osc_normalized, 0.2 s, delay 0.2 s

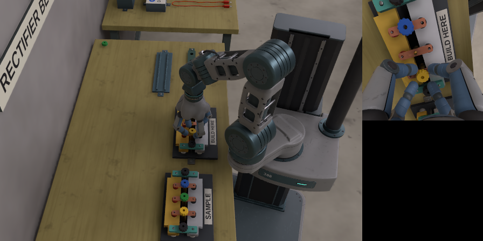R 90 -298 78, 0 1 -100, 73 69 1, 34, tips 0 -26 157, 27 0 158, 0 27 157, -26 0 157. Base. Camera 960 -83 1122, -64 -19 -75, -30 96 1

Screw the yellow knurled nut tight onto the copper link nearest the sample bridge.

[0.000, 0.000, 0.000, 0.000, 0.000, 0.000, 0.61, 0.000, 0.015, 0.000, -0.015, 0.000, 0.000, 0.000, -0.015, 0.000, 0.012, 0.000, 0.000, 0.000, 0.000, 0.000]
